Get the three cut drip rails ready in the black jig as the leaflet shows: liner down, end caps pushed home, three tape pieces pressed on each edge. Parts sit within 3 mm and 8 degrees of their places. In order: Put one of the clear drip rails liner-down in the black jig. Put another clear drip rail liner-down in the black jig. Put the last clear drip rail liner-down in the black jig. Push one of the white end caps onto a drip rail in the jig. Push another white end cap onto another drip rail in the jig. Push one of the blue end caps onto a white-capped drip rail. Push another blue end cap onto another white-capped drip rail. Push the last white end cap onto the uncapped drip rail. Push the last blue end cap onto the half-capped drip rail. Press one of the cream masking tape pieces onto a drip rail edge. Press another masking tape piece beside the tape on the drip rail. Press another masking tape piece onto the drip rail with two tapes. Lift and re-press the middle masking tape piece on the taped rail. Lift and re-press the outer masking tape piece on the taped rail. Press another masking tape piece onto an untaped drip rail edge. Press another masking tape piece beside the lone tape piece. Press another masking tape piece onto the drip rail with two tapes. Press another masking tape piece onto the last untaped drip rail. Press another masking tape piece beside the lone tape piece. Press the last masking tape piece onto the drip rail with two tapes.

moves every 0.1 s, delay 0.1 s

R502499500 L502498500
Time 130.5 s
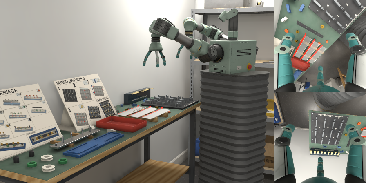C509 R593546914500600500420500440142t500418647i571541647m429541647e647503956 L530555857500600500580500561142t500582647i571459647m429459647e537494787

R502496500 L502496500
R502491500e499492499 L502490500e499492502
R502485499e499487500 L502485499e499486502
R502484499e499485500 L502483499e499484502
R502489499
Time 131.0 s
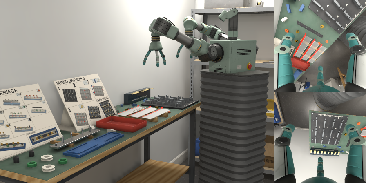C509 R593544914501600500420500440142t500418647i571541647m429541647e647501955 L530553858500600500580500560142t500582647i571459647m429459647e537493787

hold
hold
hold
hold
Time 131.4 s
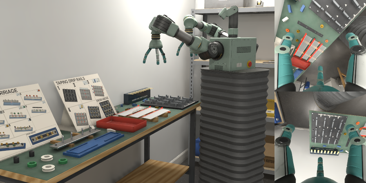C509 R593542914501600500420500440142t500418647i571541647m429541647e647499956 L531551857500600500580500560142t500582647i571459647m429459647e537490787

hold
hold
B499502505
B496508517
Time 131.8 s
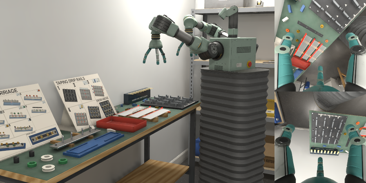C509 R593541914501600500420500440142t500418647i571541647m429541647e647499955 L530551857500600500580500561142t500582647i571459647m429459647e537490787

B492517532
B489525548
B486531560
B483535569
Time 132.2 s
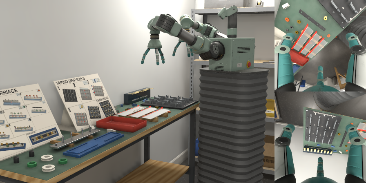C509 R583541900500600499427500432142t500418647i571541647m429541647e635499948 L527550837500600500573500569142t500582647i571459647m429459647e539490770

B481537572
B482536572
B483533567
B486529558
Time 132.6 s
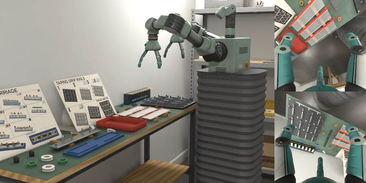C509 R566541865501600500443501418142t500418647i571541647m429541647e608499925 L524551792500600501557499582142t500582647i571459647m429459647e550490732

B489523545
B493515529
B497506513
hold
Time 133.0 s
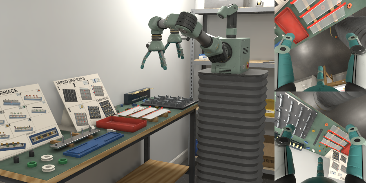C509 R561541846501600501453501412142t500418647i571541647m429541647e593499908 L527551768500600501547499588142t500582647i571459647m429459647e561489709

hold
hold
hold
hold
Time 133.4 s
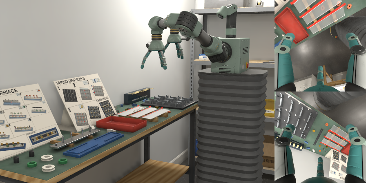C509 R561542848501600500453500412142t500418647i571541647m429541647e592499908 L527550771500600500547500588142t500582647i571459647m429459647e562490709

hold
hold
hold
hold
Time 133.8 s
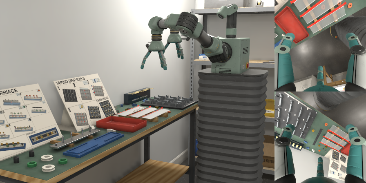C509 R561541846500600500453500412142t500418647i571541647m429541647e592499907 L527551769500600500547500588142t500582647i571459647m429459647e562490708

hold
hold
hold
hold
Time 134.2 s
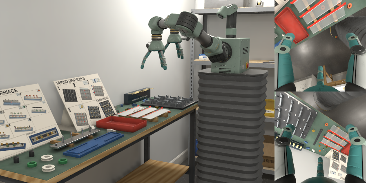C509 R561541847501600500453500412142t500418647i571541647m429541647e592499907 L527551770500600500547500588142t500582647i571459647m429459647e562490708

hold
L502498499500498500500
R502499502 L502499497500497500500
L501500493500494500500
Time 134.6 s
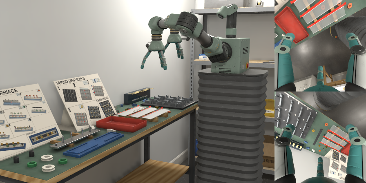C509 R561541847501600500453500412142t500418647i571541647m429541647e592499907 L527551769500600500546500589142t500582647i571459647m429459647e562490708

L501500489501492501500e505503494
L501501486501490501500e508503492
L502502484501488501500e509505490
L503503483501486500500e509508489
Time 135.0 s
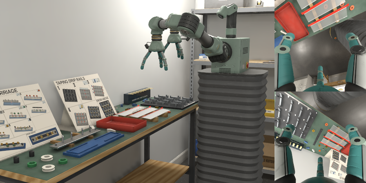C509 R561541847501600500453500412142t500418647i571541647m429541647e592499907 L527551766500600501538499592142t500582647i571459647m429459647e564491706

L503504482502484500500e510510487
L503506481502482500500e511512486
L504508480503481499500e512514485
L505510480503479499500e512517485
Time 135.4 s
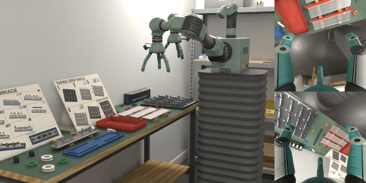C509 R561541847501600500453500412142t500418647i571541647m429541647e592499907 L527553760500600503521497598142t500582647i571459647m429459647e568495701

L505512480503479498500e511519485
L505515482503478498500e510522485
L506517485504478497500
L506519488504478496500
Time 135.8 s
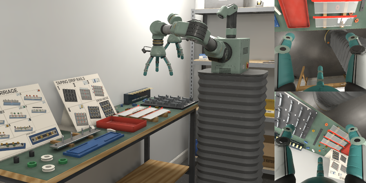C509 R561541847501600500453500412142t500418647i571541647m429541647e592499907 L528558753500600507497493600142t500582647i571459647m429459647e572501695

L507520492504478495500
L507522496504478494500e501529491
L507523500504479494500e498532493
L506524504504480494500e495535495
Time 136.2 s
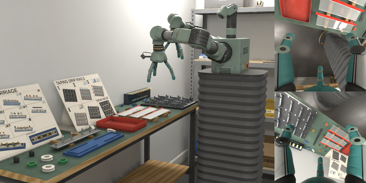C509 R561541847501600500453500412142t500418647i571541647m429541647e592499907 L529565751504599513472488595142t500582647i571459647m429459647e574509691

L506523508504482494500e492535498
L505523513503483494500e488535501
L504521517502484494500e484533504
L503520520501484494500e480530507
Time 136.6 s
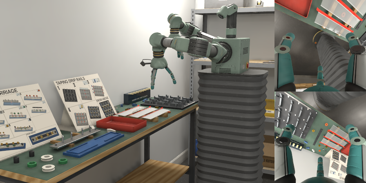C509 R561541847501600500453500412142t500418647i571541647m429541647e592499908 L531573754507598519452487587142t500582647i571459647m429459647e573520690

L502518522500485494500
L502515524499487495500
Re500500499 L502513525498488495500e476519514
L501510525497489496500e475516516
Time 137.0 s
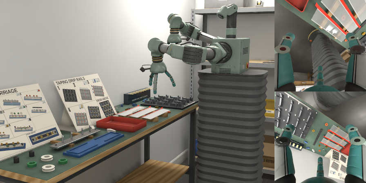C509 R561541847501600500453500412142t500418647i571541647m429541647e592499908 L531579761511597520438491578142t500582647i571459647m429459647e567529692

Re499501499 L500508525496489497500e475509518
L499506525495489498500e473506519
L499503523494490499500e475501518
L498501521494491500500e476498518
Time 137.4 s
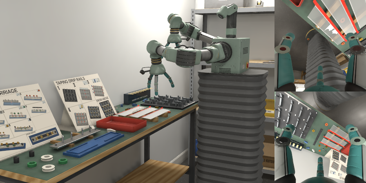C509 R561542847501600500453500412142t500418647i571541647m429541647e592499908 L531582768512598517429496570142t500582647i571459647m429459647e560532697

Re499501499 L498499518494491501500e479494518
Re499503499 L497498516493491502500e480491518
L497497513493492503500e483489517
L497495511493492503500e484489516
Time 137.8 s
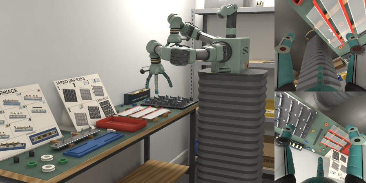C509 R561542847501600500453500412142t500418647i571541647m429541647e592499908 L530582774510599511422501563142t500582647i571459647m429459647e553531703

L497494509493493503500e486486515
L497494507493493503500e487487514
L497494506494493504500e489487513
L497494504494494504500e491486511
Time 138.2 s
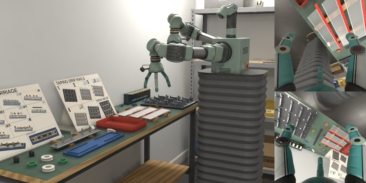C509 R561542847501600500453500412142t500418647i571541647m429541647e592499907 L528581776506600504417503556142t500582647i571459647m429459647e549527708

L498494503495495504500e493487509
L498494502496495503500e494490508
L498494501497496503500e495492508
L499495501497497502500e496493505
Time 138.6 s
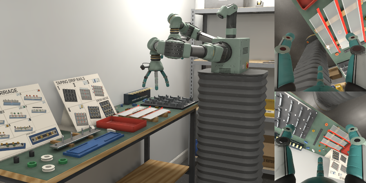C509 R561541847501600500453500412142t500418647i571541647m429541647e592499907 L527580777502600499414502550142t500582647i571459647m429459647e546523711

L500497500498498502500
hold
hold
L501498501
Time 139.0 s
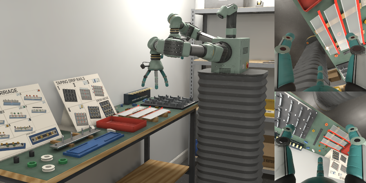C509 R561541847501600500453500412142t500418647i571541647m429541647e592499907 L526579777500600497412501548142t500582647i571459647m429459647e546521711

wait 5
L503498500
L503497501
L503497501
hold
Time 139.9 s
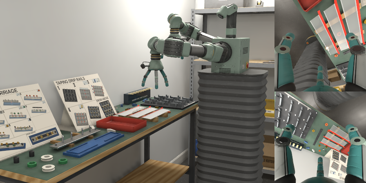C509 R561541847501600500453500412142t500418647i571541647m429541647e592499907 L526579777500600497412501548142t500582647i571459647m429459647e546521712

hold
R504502506500497500500t500502500i498499500m502499500 L502506500t500497500i498501500m502501500
R507505513500493500500t500511500i491495500m509495500 L502516500t500489500i490506500m510506500
R512511524500486500500t500512500i490494500m510494500 L502533500t500488500i490506500m510506500
R517517535499479500500t500511500i491495500m509495500 L502547501t500490500i490506500m510506500
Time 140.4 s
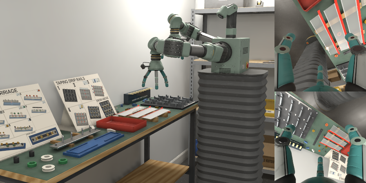C509 R561542848501600500455500411140t500421647i568539647m432539647e593500909 L526580777500600497412501548140t500578647i568461647m432461647e546522712

R522524548499471499500t500507499i491495499m509495499 L502561501t500493500i491505500m509505500
R526529557499465499500t500506500i492495500m508495500 L502568501t500494500i496502500m504502500
R529531564499461499500t500505500i497498500m503498500 L502565500t500495500i496502500m504502500
R531533566499460499500t500502500i499500500m501500500 L502556500t500496500i501500500m499500500
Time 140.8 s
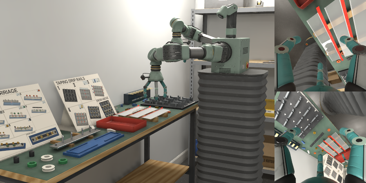C509 R567549861501600499482500402113t500434647i555532647m445532647e600504922 L526598777500600497412502548114t500566647i556468647m444468647e544529712

R531533567499459499500t500504501i488493500m512493500 L502541500t500497501i488507500m512507500e495513506
R531534566499459500500t500499500i498499500m502499500 L502528500t500501500i498501500m502501500
R531534567499459500500t500504500i494497500m506497500 L502515500t500499500i496502500m504502500
R531534567499459500500t500501500i505503500m495503500 Lt500483499i482510499m518510499
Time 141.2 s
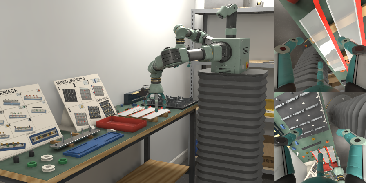C509 R576560883502600498526498404099t500438647i548528647m452528647e617510939 L526614777500600497412502548102t500562647i550471647m450471647e543534714

R531533567499459499500t500501500 Lt500498499i502499499m498499499
R530533565499460499500 L501499500
R527530559499463500500
R524526551499468500500
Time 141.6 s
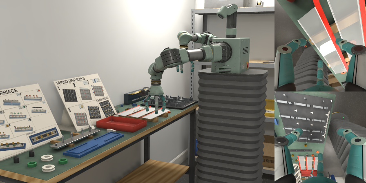C509 R586571904503600498566496425105t500439647i552530647m448531647e637515951 L527616777500600497412501548095t500557647i547473647m453473647e543535714

R519519538499476500500 Li502499500m498499500
R513513527500483500500
R508507515500490500500
hold
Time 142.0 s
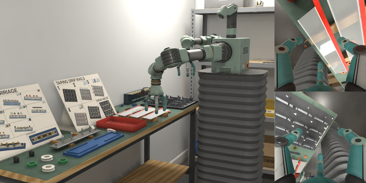C509 R592579918504600497585495448106t500439647i553531647m447531647e651519955 L527616777500600497412501548106t500561646i553470646m447470646e543535714

hold
R501499500
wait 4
R502497499
hold
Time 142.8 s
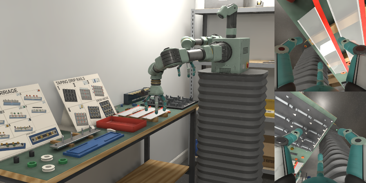C509 R593580920504600497588495452106t500439647i553531647m447531647e652519955 L526616777500600497412501548106t500561646i553469646m447470646e543535714

hold
hold
hold
L501503499
L501508499
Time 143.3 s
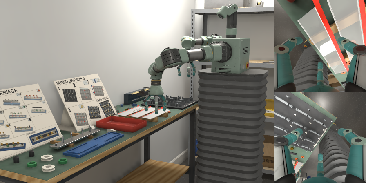C509 R593579920504600497588495452106t500439647i553531647m447531647e653519955 L526616777500600497412501548106t500561646i553469646m447470646e543535714

L502514499
L502517499
L502516499
L501513499t500494500i496502500m504502500
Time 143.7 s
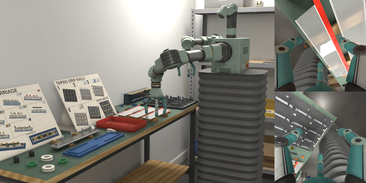C509 R593579920504600497588495452106t500439647i553531647m447531647e653519955 L527621777500600497412501548106t500561646i553470646m447470646e543536715

L501507500500502500500i490505500m510505500
L501503500500504500500i495503500m505503500
L501500500500505500500i495503500m505503500
L501499500500505500500t500502500i499502500m501501500
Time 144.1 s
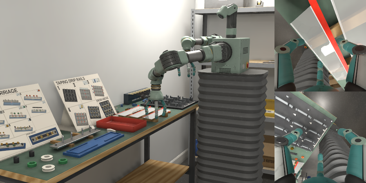C509 R593579920504600497588495452106t500439647i553531647m447531647e653519955 L527623777500600497414502550094t500556646i547472646m454473646e542538716

L501499500500504500500t500500501i496504500m504503500
Lt500498500i495504500m505503500
Lt500496500
R501499500 L501498500i495503500m504502500
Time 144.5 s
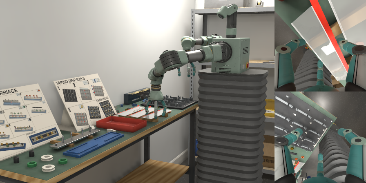C509 R593579920504600497588495452106t500439647i553531647m447531647e653519955 L527624777500600497416502554090t500557647i545473646m457475646e542538716

R499499500499498503500 L501497500t500495500
R497498500498496507500 L501494500m503503500
R493497500495491513500 L501487500i496504500m503503500
R489496500492487519500 L501479501t500495500
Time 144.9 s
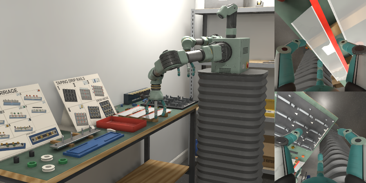C509 R592579920500600496589498454106t500439647i553531647m447531647e654519955 L526623777500600497416502554088t500557646i543474646m458475647e542537716

R484495501489483525500 L502471506501497497500
R480494501487480530500 L503464514502494494500
R478495501486479533500 L505460528504489489500
R476495501486478535500 L506459541506484484500
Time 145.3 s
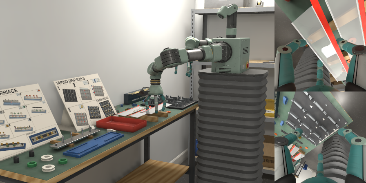C509 R586578919476595482594518471106t500439647i553531647m447531647e664525957 L527614780503600498414504551087t500557646i542474647m459475647e542535715

R476495501486478535500 L508460555508478478500
R475495501485477536500 L510462565510474474500
R475496501485477536500 L511463570511471472500e478502539
R474496502485478536500 L512464572511470471500
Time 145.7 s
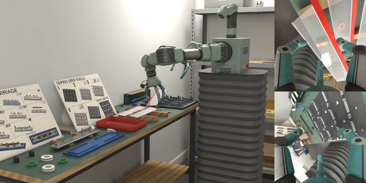C509 R577576919450576458586550489106t500439647i553531647m447531647e675532957 L530602797526596510407522530087t500557646i542474647m459475647e537533724

R473496502485479535500 L512464572512470471500
R473496502486479535500 L513465572512470471500
R472496501486478536500 L513465572512470471500
R472496500485478536500 L513466572512470471500
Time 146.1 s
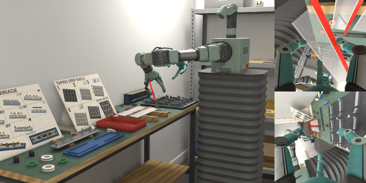C509 R568575919440546434563578497106t500439647i553531647m447531647e675541956 L535590822547581533413549504087t500557646i542474647m459475647e531536734

R472496500485478537500 L513466572512470470500
R472496499485478536500 L513466572512469470500
R472496497485478536500 L514466571512469470500
R472495494486479534500 L515465571512469471500
